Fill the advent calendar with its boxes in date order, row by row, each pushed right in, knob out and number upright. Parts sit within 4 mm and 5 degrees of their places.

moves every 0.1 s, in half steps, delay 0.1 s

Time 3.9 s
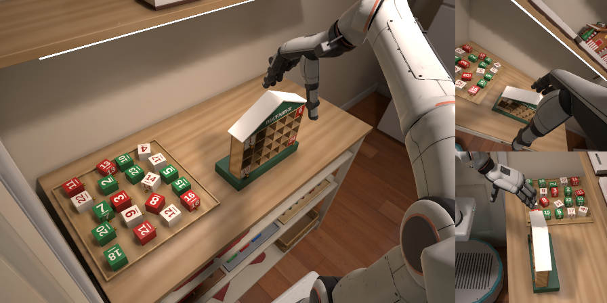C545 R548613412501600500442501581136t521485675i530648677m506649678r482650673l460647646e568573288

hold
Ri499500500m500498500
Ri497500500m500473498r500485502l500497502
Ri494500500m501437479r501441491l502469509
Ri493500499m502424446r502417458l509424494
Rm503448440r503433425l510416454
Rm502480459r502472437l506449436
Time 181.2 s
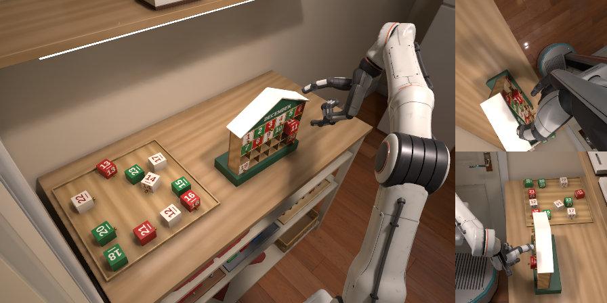C545 R576649450416549524537583458060t521510676i521622678m509562606r486557594l470556585e589601346

R470516517
R485506506
hold
hold
R500498497
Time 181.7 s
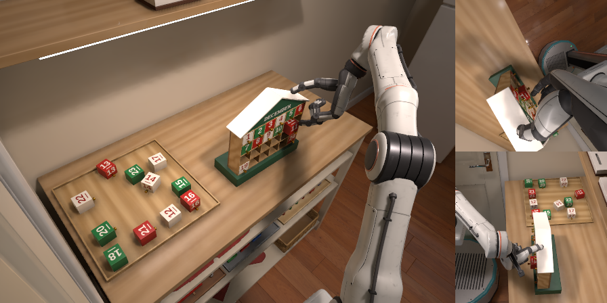C545 R571652454416549524537583458060t521510676i521622678m509562606r486557594l470556585e588602348

hold
hold
R498498496
hold
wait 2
R499514502503502500500
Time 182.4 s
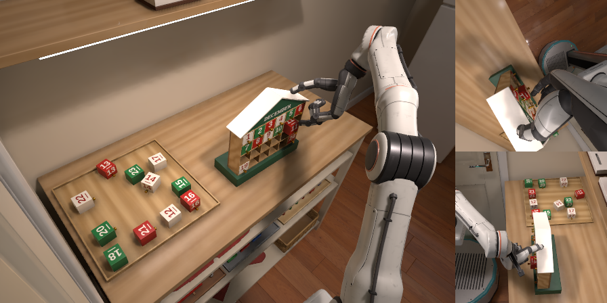C545 R571652454416549524537583458060t521510676i521622678m509562606r486557594l470556585e588602347

R498530506506504499500
R499534504504502501500
R501530498505502504500
R494524498516500509500t501507501
R488518503525498514500t502511501
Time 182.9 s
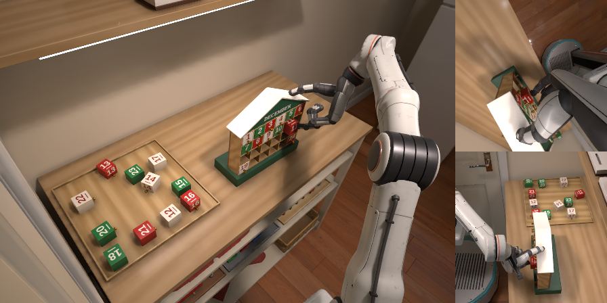C545 R571658456415544528533587463069t519501676i521622678m509562606r486557594l470556585e588599343

R485512506525498514500t502514501
R483508510524500515500t501516501
R483508510524500518500t500518501i503493501
R483510510522500517500t499518500i504491501
R486512509518500513500t498517500i504490501
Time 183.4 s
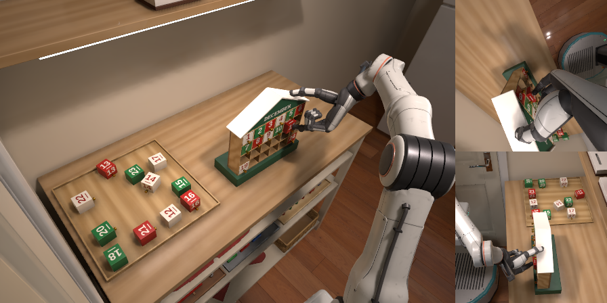C545 R569659457410525535520596482068t524505677i519628677m509562606r486557594l470556585e589595337

R488510506513500510500t498518500i505490501
Rt497518500i505490501
R490506503502500501500t497519499i505490501
R494500501494500495500t496520499i505489501
R502492497484500491500t496521499i505488501
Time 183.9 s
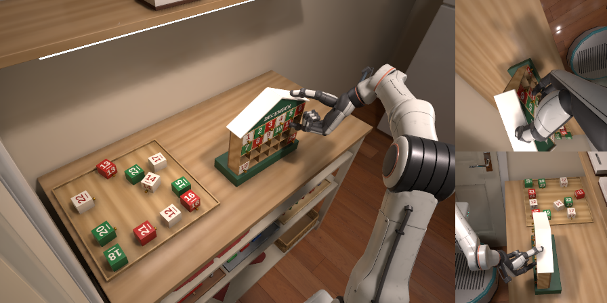C545 R568659458409520536516598486066t523506676i521625678m509562606r486557594l470556585e589595337

R514470491484502491500t497521500
R524454488489502494500t497519500i500497501
R520464490i498506500
R508484496500498500500t500497500i497507499
Rt502486500i498506499
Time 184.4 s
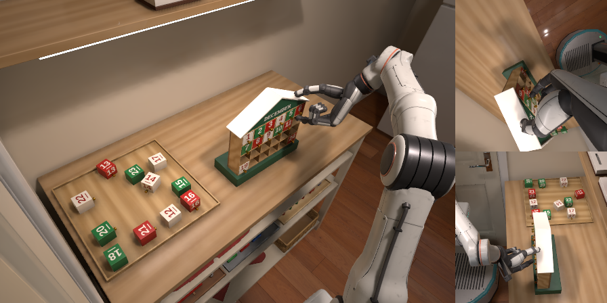C545 R572652456411529535521595475041t519527676i523618679m509562606r486557594l470556585e590596339

R500496497t502485501
Rt501490500
hold
hold
R511492488t500507500i499494500
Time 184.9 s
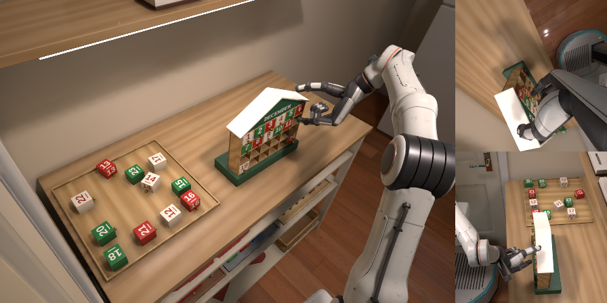C545 R572652456410528534521595476059t521511677i522622678m509562606r486557594l470556585e590596339

R524486478501498498500t500513500i499488500
R524486468509490494500t501513500i500488500
R513494462521480488500t500511500i500488500
R488504446534466481500t500508500i500495500
R459512432542452477500t500502500i500495500
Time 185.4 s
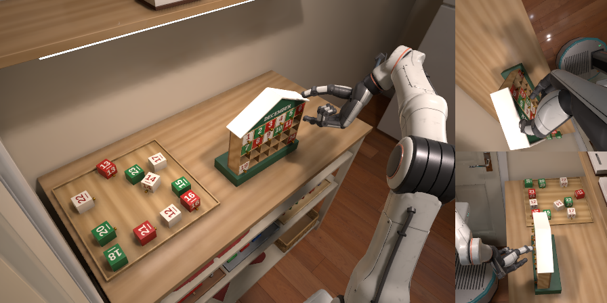C545 R576650449409530528528595489036t521527677i521606678m509562606r486557594l470556585e589591330

R434518421545444476500t500502500
R423522415545442476500t501504499i501493499m500500499r500500499l500500499
R416524412542442477500t500501500i500499500m499500500r499500500l501500500
R411524409540444480500t500506499i500493499m500500499r500500499l500500499
R408526409539446484500t500499500i500502500m500500501r500500501l500500501
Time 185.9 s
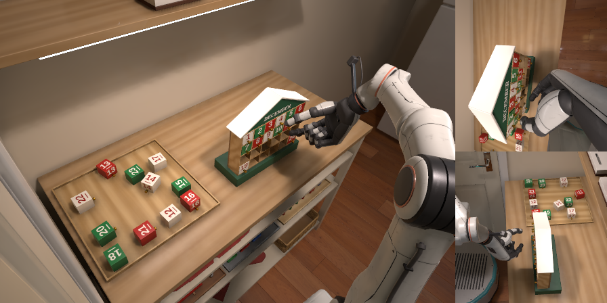C545 R557657425411545494538580546029t522531676i522602678m509562605r486557593l470556584e579583307

R408528409537446488500
R408530409536448489500t500497501
R407530411536450492500
R403530410534450495500
R402530414532450497500
